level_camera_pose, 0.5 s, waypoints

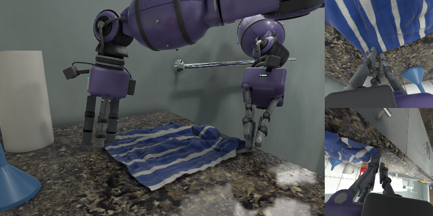R 186 179 473, -37 67 -65, 88 2 -48, 7. L -152 192 523, -21 98 -6, 31 1 -95, 7. Camera 1129, -1 23 97, 100 3 0
R547545368463567435588502452007 L462548381479598494531501405007

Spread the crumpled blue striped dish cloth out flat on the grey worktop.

R549546368464567435588500452009 L459550382479597493531500405008
